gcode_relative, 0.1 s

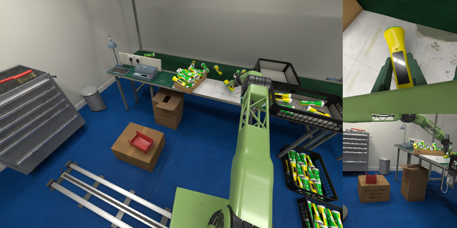R 1294 -124 798, 59 29 -75, 44 -90 0, 35. Base. Camera 17 212 1597, 67 15 -73, 22 -98 0

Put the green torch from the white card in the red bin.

G91 G1 X-10.8 Y1.9 Z12.0 A0.4 B0.1 C0.2 S24.0
